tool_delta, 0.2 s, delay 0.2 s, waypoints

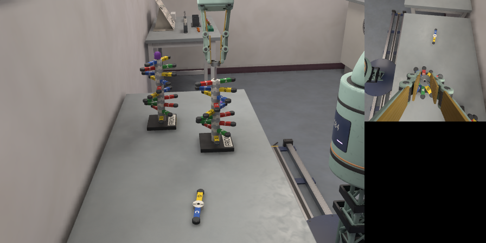R 99 310 1203, -3 93 -37, -100 0 8, 29. Camera 645, -2 41 91, 100 4 0

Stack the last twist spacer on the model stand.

R495500509500500500491
